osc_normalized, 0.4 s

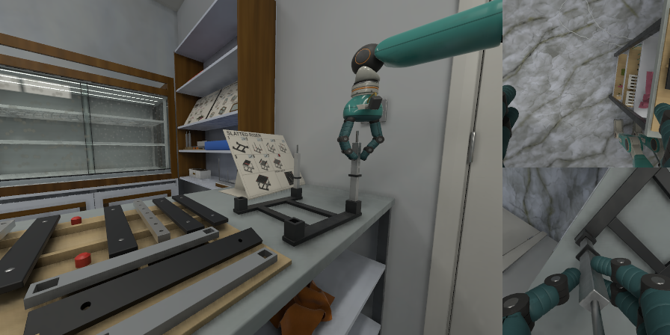R 293 -604 171, 4 1 -100, 83 56 4, 9, tips 0 -13 145, 12 12 147, -12 12 147. L 510 464 354, 26 0 -97, -1 -100 0, 126, tips 0 75 145, 12 -74 147, -12 -74 147. Base. Head -46 6. Camera 168 -66 183, 69 -71 -10, -72 -70 0

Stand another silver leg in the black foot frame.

[0.002, 0.001, -0.057, 0.000, 0.000, 0.000, 1.00, 0.000, 0.000, 0.000, 0.000, 0.000, 0.000, 0.000, 0.000, 0.000, 0.000, 0.000, 0.000, 0.000, 0.000, 0.000, -1.00, 0.000, 0.000, 0.000, 0.000, 0.000, 0.000, 0.000, 0.000, 0.000, 0.000, 0.000, 0.000, 0.000, 0.000]
